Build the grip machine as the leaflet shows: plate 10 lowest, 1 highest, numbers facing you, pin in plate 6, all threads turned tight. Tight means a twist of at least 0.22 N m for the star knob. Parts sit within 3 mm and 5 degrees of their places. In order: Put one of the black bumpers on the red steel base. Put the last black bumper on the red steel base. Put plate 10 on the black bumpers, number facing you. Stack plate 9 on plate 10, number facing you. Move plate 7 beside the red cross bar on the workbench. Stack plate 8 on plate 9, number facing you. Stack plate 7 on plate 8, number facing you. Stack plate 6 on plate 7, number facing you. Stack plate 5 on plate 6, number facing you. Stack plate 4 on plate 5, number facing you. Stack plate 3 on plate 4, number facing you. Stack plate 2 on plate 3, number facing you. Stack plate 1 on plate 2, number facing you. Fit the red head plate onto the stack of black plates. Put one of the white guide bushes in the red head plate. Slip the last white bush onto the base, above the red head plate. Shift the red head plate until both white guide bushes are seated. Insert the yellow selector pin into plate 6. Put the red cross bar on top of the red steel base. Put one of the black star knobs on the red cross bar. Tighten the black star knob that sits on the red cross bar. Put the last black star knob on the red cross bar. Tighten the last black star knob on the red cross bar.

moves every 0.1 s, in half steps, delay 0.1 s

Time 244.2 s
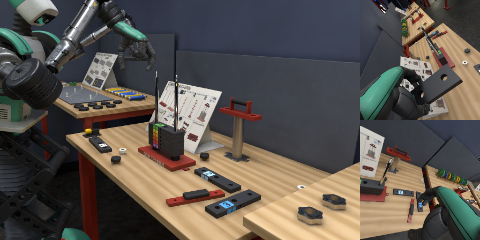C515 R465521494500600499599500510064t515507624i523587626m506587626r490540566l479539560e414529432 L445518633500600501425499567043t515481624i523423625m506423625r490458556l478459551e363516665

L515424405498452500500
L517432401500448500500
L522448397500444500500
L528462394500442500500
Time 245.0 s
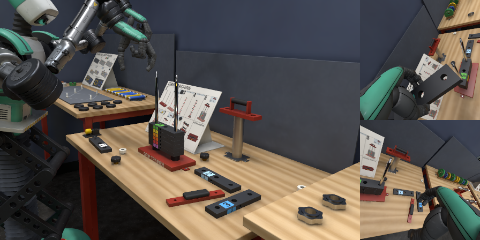C515 R465521493500600499599500510064t515507624i523587626m506587626r490540566l479539560e415529432 L456503592499600500400499495043t515481624i523423625m506423625r490458556l478459551e396502648

L555538411500452500500e556448427
L558544417500454498500e552458425
L560552423500460498500e552470419
L560548431500464498500e550482417
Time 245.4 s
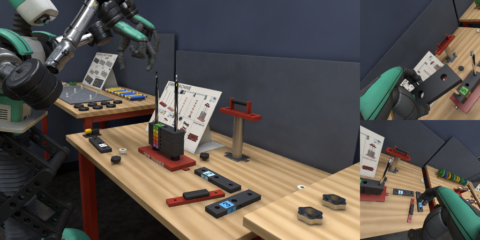C515 R465521493500600499599500510064t515507624i523587626m506587626r490540566l479539560e414529432 L468513573499600500408499462043t516481624i523423625m506423625r490458556l478459551e407493632

L551542443500470500500e542498428
L542532456500478500500e535506438
L528522468500486498500t501467490i498520496m500519495r500499500l500499500e524506455
L519512481498490498500e514502469
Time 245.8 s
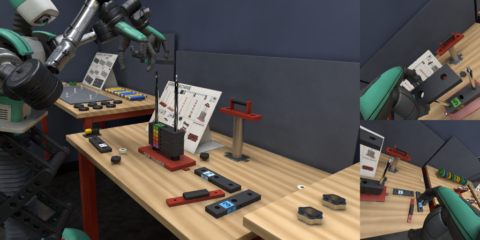C515 R466521493500600500599500510064t515507624i523587626m506587626r490540566l479539560e414529432 L479522562499600501417499445043t516481624i523423625m506423625r490458556l478459551e415494618

L508502492
hold
hold
hold
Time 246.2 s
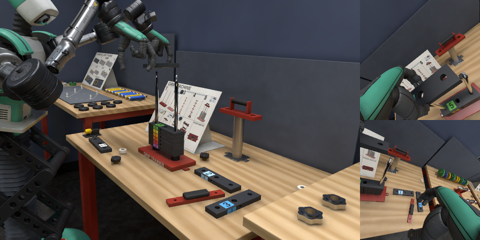C515 R466521493500600500599500510064t515507624i523587626m506587626r490540566l479539560e414529432 L481524560499600500419499442043t514481624i523423625m507423626r490457556l478458551e416494617

hold
hold
hold
L496492500t504466490i499519496m499519493
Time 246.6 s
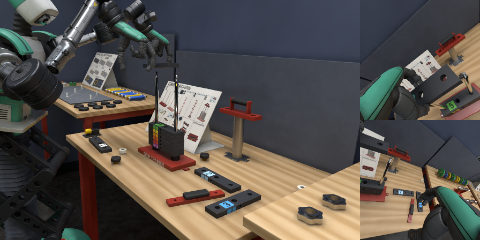C515 R466521493500600500599500510064t515507624i523587626m506587626r490540566l479539560e414529432 L481524560499600499419499442043t514481624i523423625m507423626r490457556l478458551e416494617

hold
hold
hold
L504494492504500500500
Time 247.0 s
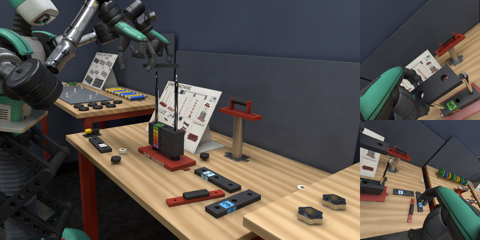C515 R466521493500600500599500510064t515507624i523587626m506587626r490540566l479539560e414529432 L480524560499600499418499442043t514481624i524424626m506424626r490457556l478458551e416494617

L509496481506500500500
L516498469508498500500
L522502461510498499500
L522506463510500499500
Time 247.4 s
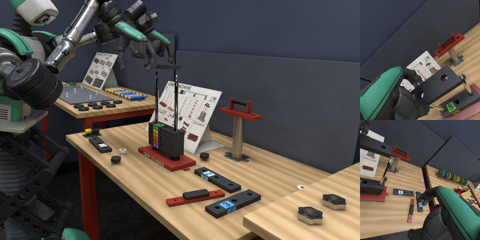C515 R466521493500600500599500510064t515507624i523587626m506587626r490540566l479539560e414529432 L483525556499600504419502441043t514481624i524424626m506424626r490457556l478458551e418494608

L517508473508500498500
L507512486
L500518496502500498500
L498522500t504466489
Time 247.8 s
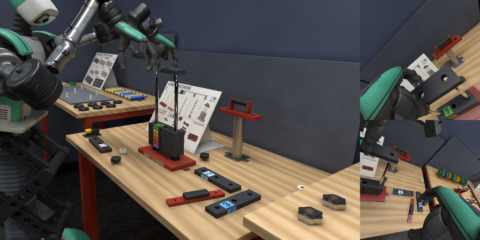C515 R466521493500600500599500510064t515507624i523587626m506587626r490540566l479539560e414529432 L487529551500600509419505442043t515482624i524424626m506424626r490457556l478458551e420495603

L498520502
L496516500
L496508500
L496500498
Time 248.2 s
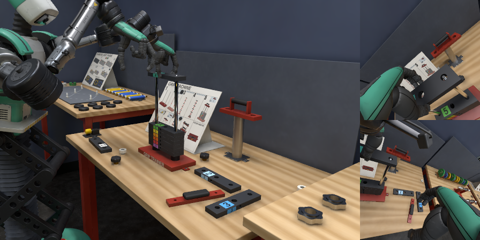C515 R466521493500600500599500510064t515507624i523587626m506587626r490540566l479539560e414529432 L487534551500600509419505442043t516481624i524424626m506424626r490457556l478458551e421498604

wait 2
L498492500
hold
L498490500
L498488500
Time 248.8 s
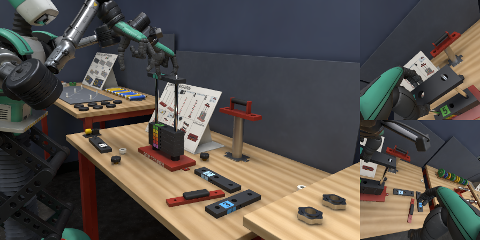C515 R466521493500600500599500510064t515507624i523587626m506587626r490540566l479539560e414529432 L487535551500600509419505442043t516481624i524424626m506424626r490457556l478458551e421498604

L498484500
L498482500
L498482500e498490496
L496486498e498490496
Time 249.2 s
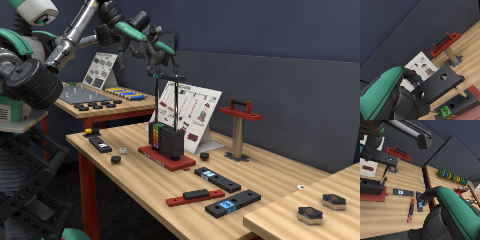C515 R466521493500600500599500510064t515507624i523587626m506587626r490540566l479539560e414529432 L487533551500600509419506442043t516481624i524424626m506424626r490457556l478458551e420497604

Le498490496
hold
L498492500
hold
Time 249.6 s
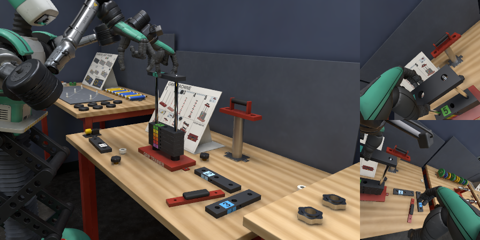C515 R466521493500600500599500510064t515507624i523587626m506587626r490540566l479539560e415529432 L487533551500600509419505442043t516481624i524424626m506424626r490457556l478458551e420496604

hold
hold
hold
L498492500500502500500
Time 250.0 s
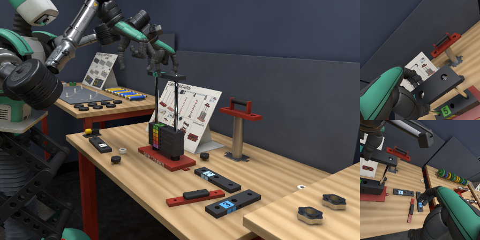C515 R466521493500600500599500510064t515507624i523587626m506587626r490540566l479539560e415529432 L487533551500600509419506442043t516481624i524424626m506424626r490457556l478458551e420496604

L498492502500504500500
L496494502498506500500
L496498500
L496502500
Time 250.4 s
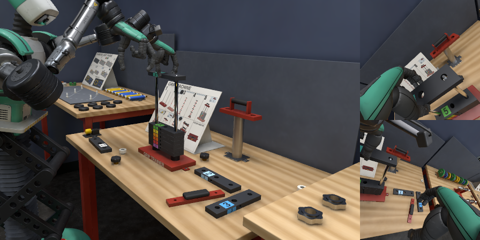C515 R466521493500600500599500510064t515507624i523587626m506587626r490540566l479539560e415529432 L487533551500600508417505444043t516481624i524424626m506424626r490457556l478458551e420496605

L498502500
L498500500
hold
hold
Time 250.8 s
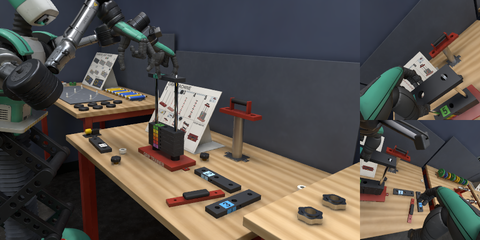C515 R466521493500600500599500510064t515507624i523587626m506587626r490540566l479539560e415529432 L487535551500600508417505444043t516481624i524424626m506424626r490457556l478458551e420497606

hold
L496506500
L496522500
L496548500t502466490m500518494
L496566498
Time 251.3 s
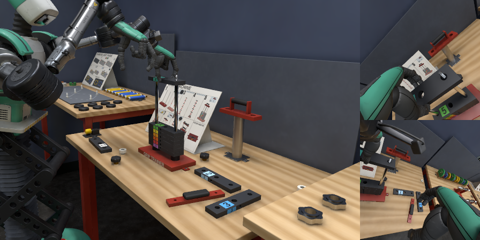C515 R466521493500600500599500510064t515507624i523587626m506587626r490540566l479539560e415529432 L487541551500600508417505444043t516481624i524424626m507424626r490457556l478458551e421500606

L496580498498500498500e507536510
L496584498e505534510
L494586500e504536508
L494586500e504540506
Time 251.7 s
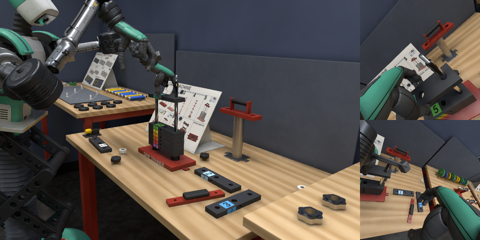C515 R466521493500600500599500510064t515507624i523587626m506587626r490540566l479539560e414529432 L487559551501600507417505444043t516481624i524423626m507424626r490457556l478458551e422508608

L494586500498502498500e506540502
L494586498e504540500
L494572500e502532500
L494554498e502526496
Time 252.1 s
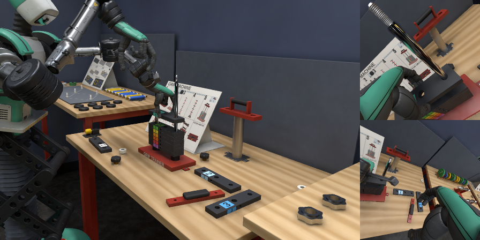C515 R466521493500600500599500510064t515507624i523587626m506587626r490540566l479539560e414529432 L487577551502600506417505444043t517481624i524423626m507424626r490457556l478458551e423516608

L494534498e502518496
L496526498t500475494i498515497m499514496e502510496
Lt500491499i499505500m500505499e500504500
L496500498t500501500i500499500m500499500
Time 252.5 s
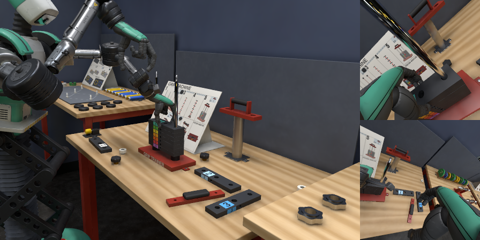C515 R465521493500600500599500510064t515507624i523587626m506587626r490540566l479539560e414529432 L487583551503600506417506444044t516481624i524423626m507423626r490457556l478458551e423519607

Lt500501500m500499500
Lt500502500i500499500m500499500
Lt500502500i500499500m500499500
Lt500507500i500496500m500496500r500501501l500501501
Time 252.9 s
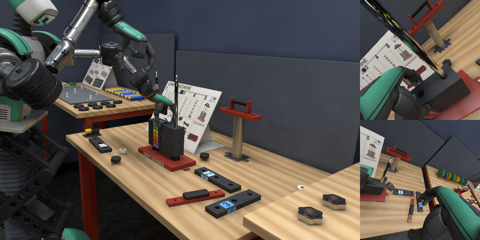C515 R465521493500600500599500510064t515507624i523587626m506587626r490540566l479539560e414529432 L486583551502600506417505445049t516484624i524420626m507420626r490457556l478458551e423519607

L498500500t499510500i500490499m499490499r500502504l500500503
Lr500501503l500501504
Lt499504500i500497500m499497500r500501506l501502506
Li500502500m500502500r500501505
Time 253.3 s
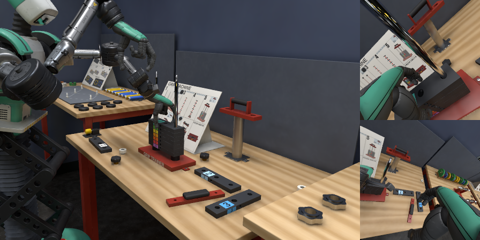C515 R465521493500600500599500510064t515507624i523587626m506587626r490540566l479539560e414529432 L486584551502600506417505445067t516493625i524411625m506411625r490459561l478459555e423519607

Lr500501505l500500502
Lr500500502l500500502
Lr500500502
hold
Ll501501501
